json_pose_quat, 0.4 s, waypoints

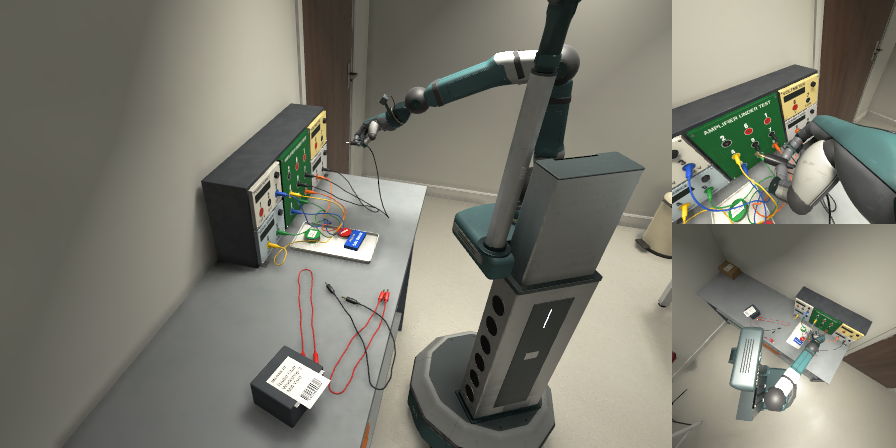R 328 470 294, -23 68 -70, 97 11 -21, 1, tips 18 35 106, 19 56 108, 6 45 63. Base. Camera -839 797 857, 79 -18 -58, -22 -98 0
{"arm": {"position": [0.328, 0.470, 0.294], "rotation": [0.344, -0.643, -0.661, -0.177], "gripper": 0.001, "thumb": [0.018, 0.035, 0.106], "index": [0.019, 0.056, 0.108], "middle": [0.006, 0.045, 0.063]}, "base": [0.000, 0.000, 0.000]}

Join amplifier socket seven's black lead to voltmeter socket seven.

{"arm": {"position": [0.484, 0.450, 0.241], "rotation": [0.358, -0.777, -0.494, -0.156], "gripper": 0.000, "thumb": [0.019, 0.044, 0.101], "index": [0.021, 0.047, 0.102]}}
